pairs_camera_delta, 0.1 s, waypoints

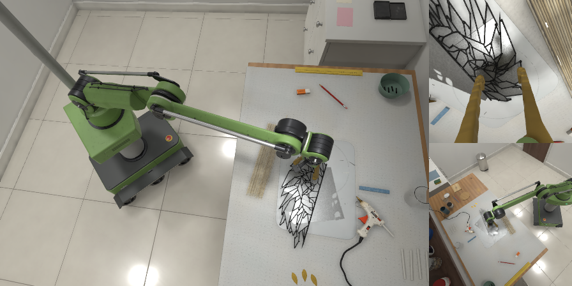R 373 107 1108, 14 36 92, -71 -61 35, 79. Camera 1135, -11 -39 -91

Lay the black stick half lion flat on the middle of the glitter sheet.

position x=-1 y=+1 z=+4 rotation rx=-0.3 ry=-0.4 rz=+0.2
